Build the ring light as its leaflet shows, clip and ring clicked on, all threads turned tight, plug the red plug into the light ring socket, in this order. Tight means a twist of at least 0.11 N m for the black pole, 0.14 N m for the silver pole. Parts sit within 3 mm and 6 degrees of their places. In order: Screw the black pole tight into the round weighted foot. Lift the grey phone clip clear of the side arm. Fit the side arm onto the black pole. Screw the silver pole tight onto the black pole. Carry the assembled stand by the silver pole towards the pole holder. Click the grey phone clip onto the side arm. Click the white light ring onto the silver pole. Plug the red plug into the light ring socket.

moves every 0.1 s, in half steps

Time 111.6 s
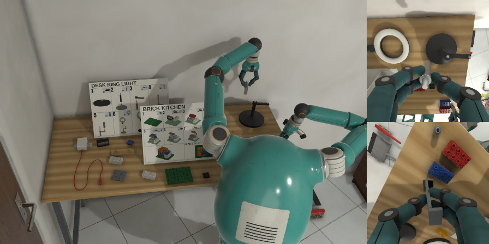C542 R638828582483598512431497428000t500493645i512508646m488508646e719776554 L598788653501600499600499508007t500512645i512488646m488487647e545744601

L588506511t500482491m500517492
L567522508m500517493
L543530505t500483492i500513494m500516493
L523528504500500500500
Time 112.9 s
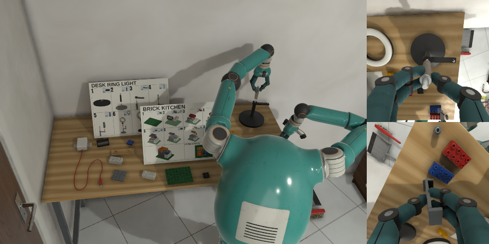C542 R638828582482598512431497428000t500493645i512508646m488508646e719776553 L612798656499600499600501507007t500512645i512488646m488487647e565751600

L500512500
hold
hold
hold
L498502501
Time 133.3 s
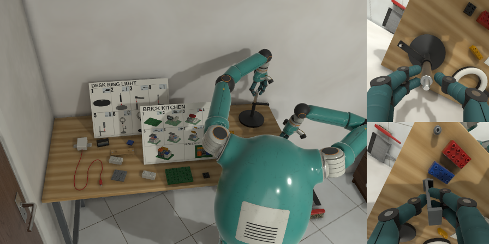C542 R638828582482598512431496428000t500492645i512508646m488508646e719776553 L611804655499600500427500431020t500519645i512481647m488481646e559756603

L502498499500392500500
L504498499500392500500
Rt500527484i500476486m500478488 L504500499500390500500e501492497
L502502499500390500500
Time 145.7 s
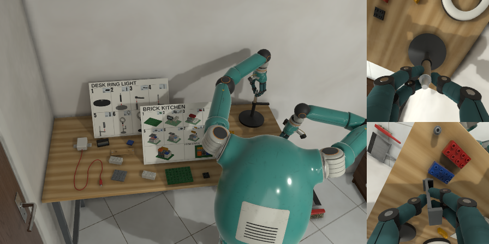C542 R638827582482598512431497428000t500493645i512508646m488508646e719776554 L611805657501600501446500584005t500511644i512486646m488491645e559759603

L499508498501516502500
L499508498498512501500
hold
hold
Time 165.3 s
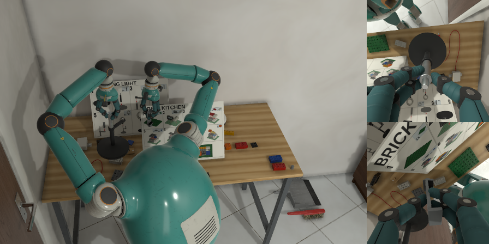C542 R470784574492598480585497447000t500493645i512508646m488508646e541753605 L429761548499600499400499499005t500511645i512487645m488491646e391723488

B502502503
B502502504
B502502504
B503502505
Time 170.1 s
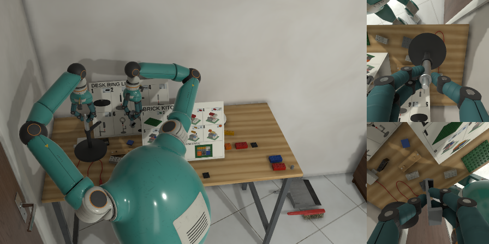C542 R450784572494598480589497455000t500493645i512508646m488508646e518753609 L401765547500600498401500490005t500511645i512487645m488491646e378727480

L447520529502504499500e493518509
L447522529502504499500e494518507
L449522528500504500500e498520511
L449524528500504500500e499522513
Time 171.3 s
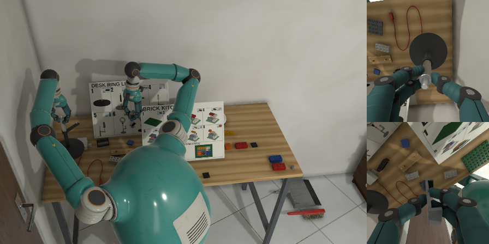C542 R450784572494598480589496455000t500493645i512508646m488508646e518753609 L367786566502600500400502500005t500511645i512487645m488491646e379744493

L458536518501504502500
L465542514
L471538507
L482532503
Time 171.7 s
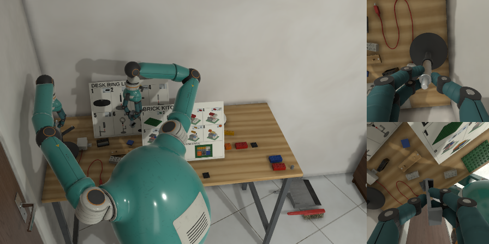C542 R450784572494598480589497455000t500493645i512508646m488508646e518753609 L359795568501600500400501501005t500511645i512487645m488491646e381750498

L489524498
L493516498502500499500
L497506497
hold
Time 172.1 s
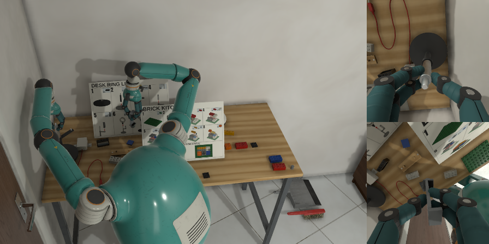C542 R450784572494598480589497455000t500493645i512508646m488508646e518753609 L357799568501600501400501501005t500511645i512487645m488491646e379753497

hold
hold
hold
hold
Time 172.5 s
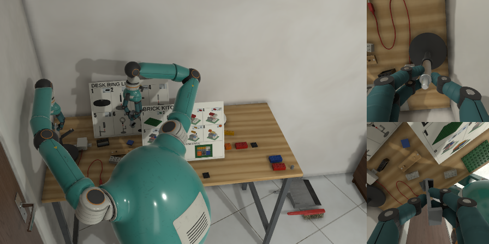C542 R450784572494598480589497455000t500493645i512508646m488508646e518753609 L358799568501600501400501501005t500511645i512487645m488491646e379753497

hold
hold
hold
hold
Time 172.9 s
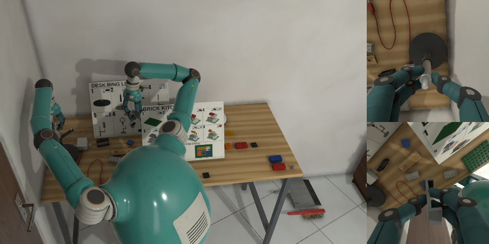C542 R450784572494598480589497455000t500493645i512508646m488508646e518753609 L358799568501600501400501501005t500511645i512487645m488491646e379753497

L500498500
L499502498
L499506498
L497506499
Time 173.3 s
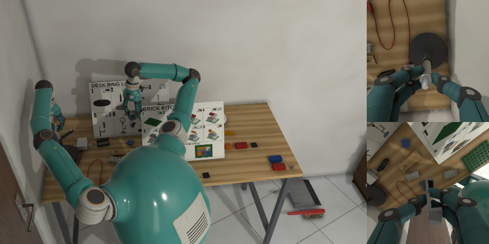C542 R450784572494598480589497455000t500493645i512508646m488508646e518753609 L357801568501600501400501501005t500511645i512487645m488491646e378753497

L497504499
L499504496
L499506496
L499506498
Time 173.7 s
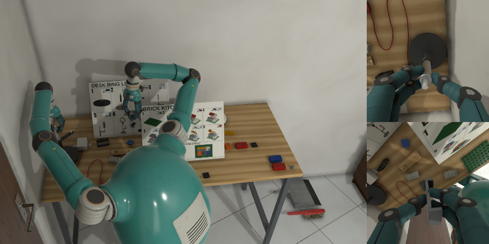C542 R450784572494598480589497455000t500493645i512508646m488508646e518753609 L357803568501600501400501501005t500511645i512487645m488491646e377755496

L502506499
L502506499
L500504500
L500504500
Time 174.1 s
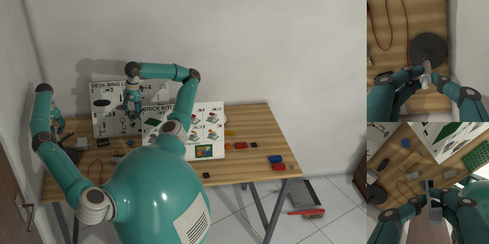C542 R450784572494598480589497455000t500493645i512508646m488508646e518753609 L357805568501600501400501501005t500511645i512487645m488491646e377756496

L500508500
L500496500
hold
hold
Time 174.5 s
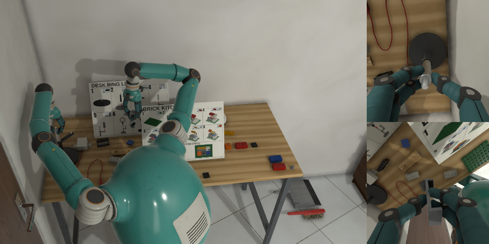C542 R450784572494598480589496455000t500493645i512508646m488508646e518753609 L357804568501600501400501501005t500511645i512487645m488491646e377756496

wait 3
L500498500
L500504500t500477488i500525487m500513494
Lt500492496i500509496m500505498
Lt500501500i500499500m500499500
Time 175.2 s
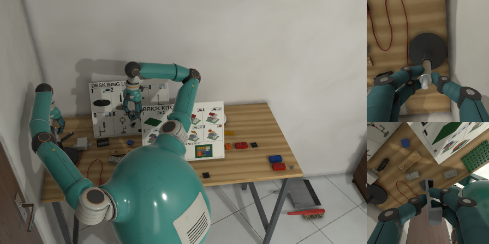C542 R450783572493598480589497455000t500493645i512508646m488508646e518753609 L357805567501600501400501501006t500512645i512486646m488491646e377756496

Lt500502500i500498500m500498500
Lt500503500i500497500m500497500
Lt500504500i500497500m500496500
Lt500509500i500492500m500489500
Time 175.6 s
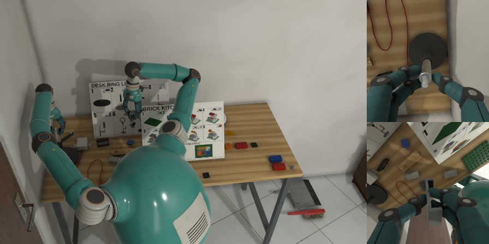C542 R450784572494598480589497455000t500493645i512508646m488508646e518753609 L357805567501600501400501501012t500514645i512482646m488488646e377756496

Li500491500
Li500494500
Li500500501
Li500503500
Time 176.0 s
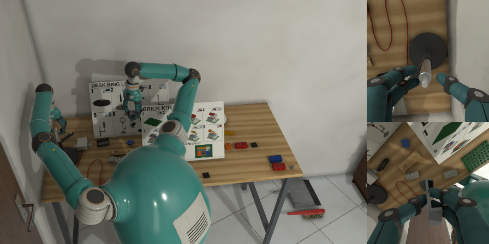C542 R450784572494598480589497455000t500493645i512508646m488508646e518753609 L357805568501600501400501501029t500523645i512475646m488478647e377756496

hold
L500496500i500502500
L498478501
L496458501
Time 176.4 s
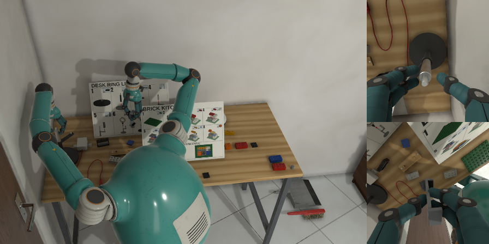C542 R450784572494598480589497455000t500493645i512508646m488508646e518753609 L357803568501600501400501501028t500523645i512477646m488478647e377755496

L504434499
L517420494
L540420480
L561430468e475450456
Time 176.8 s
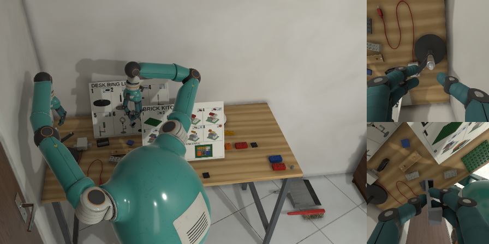C542 R450784572493598480589497455000t500493645i512508646m488508646e518753609 L361787566501600501400501501028t500523645i512478647m488478647e379747495

R483500500 L576438458e470452449
R461504504500502500500 L591446452e475458447
R430508508500504500500 L596452448e483460455
R401508510500504500500 L599454447498500501500e492464462
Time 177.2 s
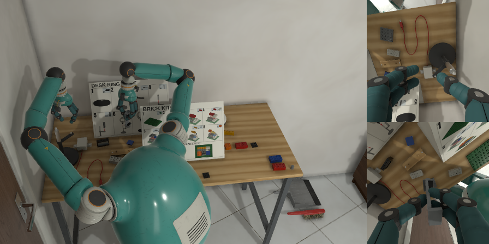C542 R441784573493598479588496453000t500493645i512508646m488508646e508756612 L380775556501600502400501501028t500523645i512478647m488478647e374737484

R387508512499506498500 L601456446e499466470
R384512510501508497500 L600460449e506466476
R384510510502508499500e398504486 L590462455e512466482
R385510512500508500500e409492479 L575470460
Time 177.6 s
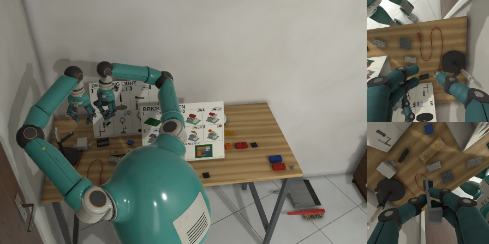C542 R416787575494598479586494449000t500493645i512508646m488508646e483759611 L402766545500600501400500501028t500523645i512478647m488478647e375729479

R383510513500508500500e410490472 L557476470
R383510513501508502500e410492466 L541482480
R383510513501508502500 L525492488
R383508513501508502500 L511496496
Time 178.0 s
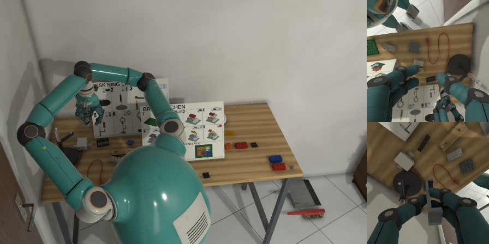C542 R390789578494597478583493444000t500493645i512508646m488508646e462758604 L411762540501600501400501501028t500523645i512478647m488478647e377725478

R387514512501508502500
R394518513501506502500
R416524511501504502500
R459532505
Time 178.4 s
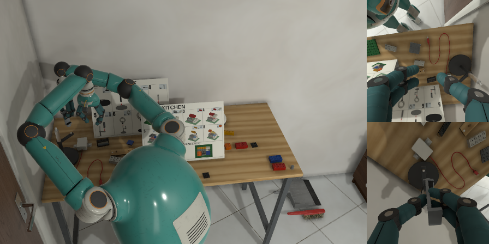C542 R368793580494597478580492441000t500493645i512508646m488508646e443758590 L412762540501600501400501501028t500523645i512478647m488478647e377725478

R489530504 L500500500
R500516504
hold
hold
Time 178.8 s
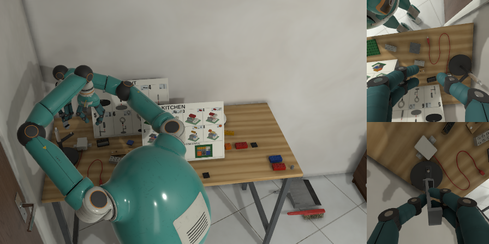C542 R367798581493597478580493441000t500493645i512508646m488508646e443760590 L412762540501600501400501501028t500523645i512478647m488478647e377725478

R511502506503502501500
R521506511503504501500
R517512511
R506516504
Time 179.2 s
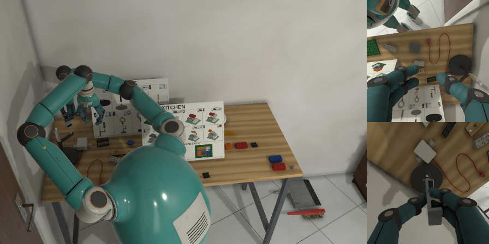C542 R370799582492598480579494439000t500493645i512508646m488508646e446762593 L412762540501600501400501501028t500523645i512478647m488478647e377726478

R500520500
R500522500
R500518500e503504503
R500512500e503500503
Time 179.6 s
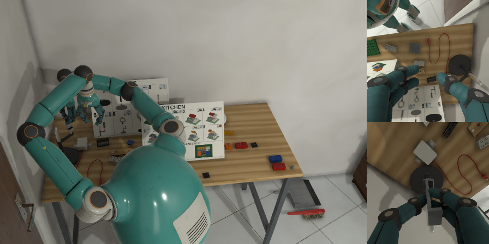C542 R370803582492598480579494439000t500493645i512508646m488508646e447764594 L412762540501600501400501501028t500523645i512478647m488478647e377725478

R500506500
hold
hold
hold
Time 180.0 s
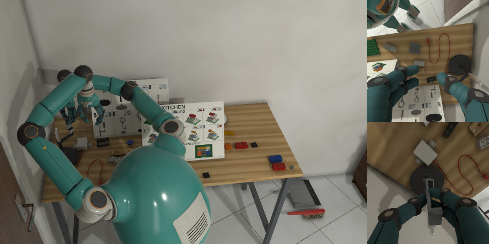C542 R370804582492598480579494439000t500493645i512508646m488508646e447764595 L412762540501600501400501501028t500523645i512478647m488478647e377726478

hold
R500504500
R500506500498500501500
R500508500
R500508500
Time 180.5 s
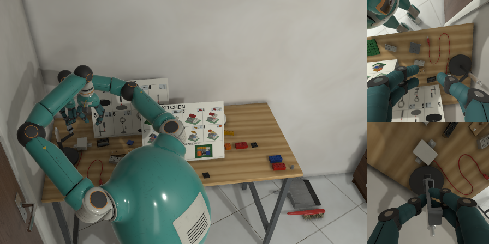C542 R370805582491597479579494439000t500493645i512508646m488508646e447765595 L412762540501600501400501501028t500523645i512478647m488478647e377726478

R500510500
R500510500
R500508500
R500508500
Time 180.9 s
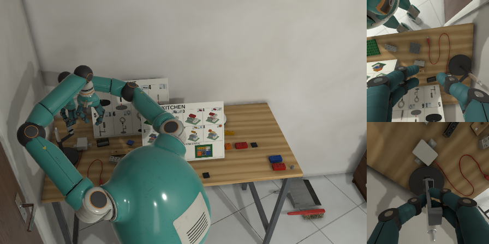C542 R370807582491597479579494439000t500493645i512508646m488508646e448766595 L412762540501600501400501501028t500523645i512478647m488478647e377726478

R500508500
R500508500
R500508500
R500510500
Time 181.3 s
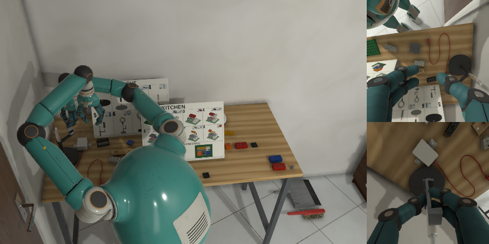C542 R370809582491597479579494439000t500493645i512508646m488508646e448767595 L412762540501600501400501501028t500523645i512478647m488478647e377726478

hold
R500500500
hold
hold
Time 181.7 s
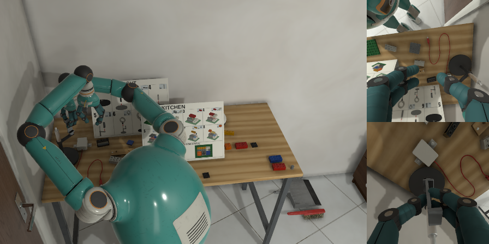C542 R370809582491597479579494439000t500493645i512508646m488508646e448767595 L412762540501600501400501501028t500523645i512478647m488478647e377726478

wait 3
Rt500529481i500477487m500475485
R500504500t500530480i500476486m500474484
R500508500i500475486
R500510500
R500514500
R500518500
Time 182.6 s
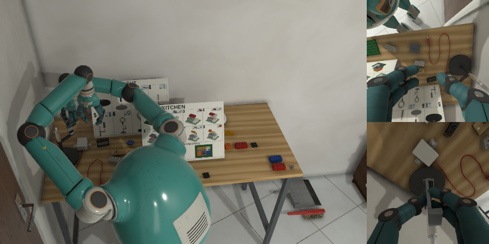C542 R370809582491597479579494439000t500493645i512508646m488508645e448767596 L412762540501600501400501501028t500523645i512478647m488478647e377726478

R500520500
R500520500
hold
hold
R502512499t500516492i500487494m500486494
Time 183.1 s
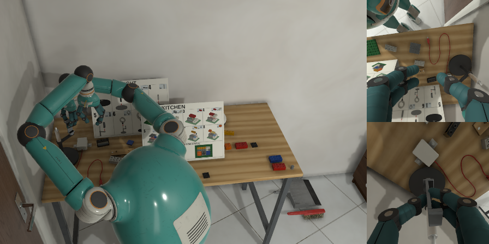C542 R370809582491597479579494439000t500493645i512508646m488508645e448767596 L412762540501600501400501501028t500523645i512478647m488478647e377726478

R502508499t500499500i500499500m500499500
R501508497t500499500i500501500m500501500
R503508497t500498500i500503500m500503500
Rt500498500i500504500m500504500
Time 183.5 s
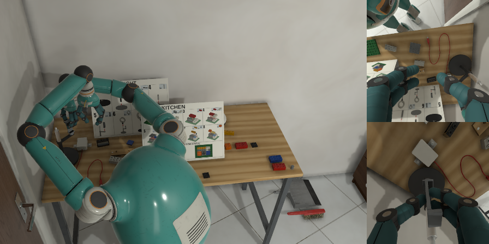C542 R370810582491597479579494439003t500490645i512510646m488510646e448768596 L412762540501600501400501501028t500523645i512478647m488478647e377726478

R504502499t500492499i500508500m500508500
R503500497t500484500i500513501m500513501
R503496497t500483500
R502474499t500491500
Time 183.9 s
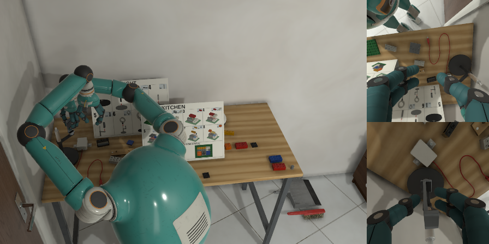C542 R371810581491597479579494439022t500479645i512519646m488519646e449768596 L412762540501600501400501501028t500523645i512478647m488478647e377726478

R502450506t500498500
R516438524t500502500
R535440547t500497500i500506500m500506500
R553462572t500492500i500510500m500510500
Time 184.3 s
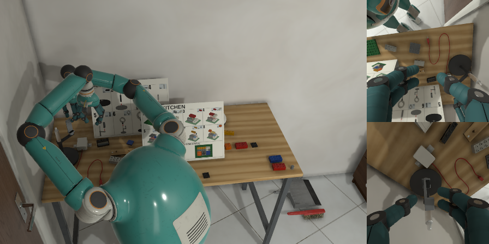C542 R375798587491597479579494439033t500474645i512524647m488524647e451762597 L412762540501600501400501501028t500523645i512478647m488478647e377726478

R560488584e557492536
R549502567
R531500542m500502500
R514500518
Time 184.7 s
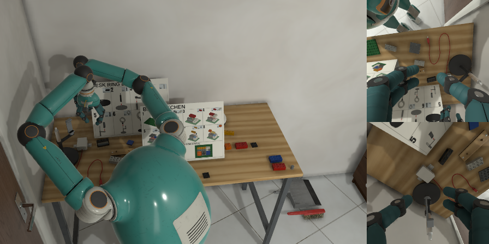C542 R385796601491597479579494439049t500466645i512533647m488533647e461761604 L412762540501600501400501501028t500523645i512478647m488478647e377726478

hold
hold
hold
B498498501
B492493504
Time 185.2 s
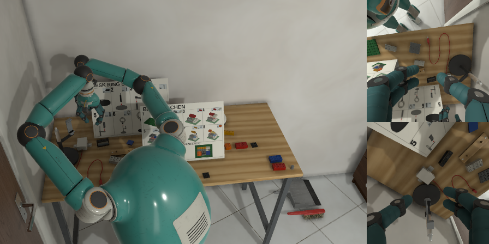C542 R386796602491597479579494439050t500466645i512533647m488533647e461761604 L412762540501600501400501501028t500523645i512478647m488478647e378726478

B484485508
B476478512
B470472515
B466469517
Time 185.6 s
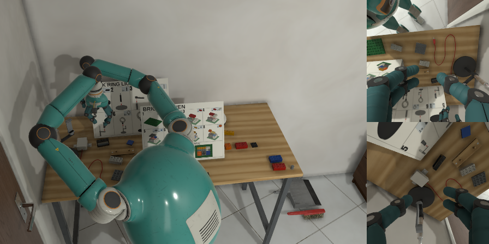C542 R394796600492597479581494442050t500466645i512533647m488533647e470761605 L423762539501600501400501498028t500523645i512478647m488478647e390726476

B465468518
B467469518
B470472516
B474476513
